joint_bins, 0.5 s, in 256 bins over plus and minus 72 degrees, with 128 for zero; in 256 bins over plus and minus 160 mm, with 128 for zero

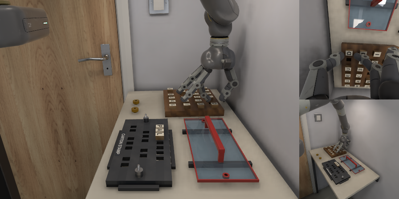R joints -1 64 15 79 -33 47 -158, 688 115 69, 0 0 -100, -98 19 0, 28, tips 0 -27 176, 30 115 165, 0 25 178, -30 125 157. Torso joints 949. Camera 347 -590 354, 13 92 -36, 99 -16 -4

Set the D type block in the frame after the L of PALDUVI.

127 131 127 127 128 125 130 49 128 128 128 128 130 127 128 128 128 128 128 128 128
